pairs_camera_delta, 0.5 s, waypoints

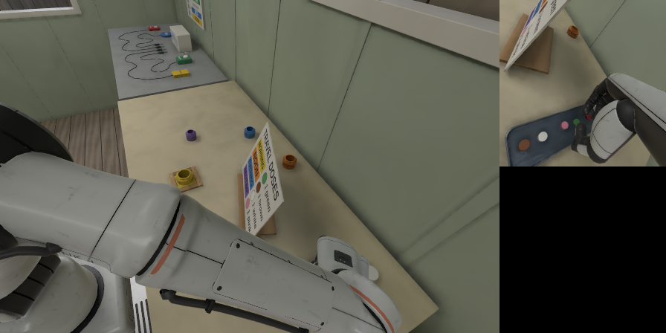R 166 279 574, -3 69 72, 41 -65 64, 7, tips 24 46 154, 25 87 157, 9 62 106, -14 57 93, -30 55 84. Base. Camera 625, 4 -69 -72

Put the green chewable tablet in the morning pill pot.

position x=-2 y=+12 z=+16 rotation rx=+0.0 ry=+0.1 rz=-0.1 grip=-7 thumb thumb_x=+0 thumb_y=+5 thumb_z=+0 index index_x=+1 index_y=-7 index_z=+0 middle middle_x=+0 middle_y=+0 middle_z=+0 ring ring_x=+0 ring_y=+0 ring_z=-1 little little_x=+0 little_y=+0 little_z=+0 | base forward=+0 left=+0 turn_left=+0.0
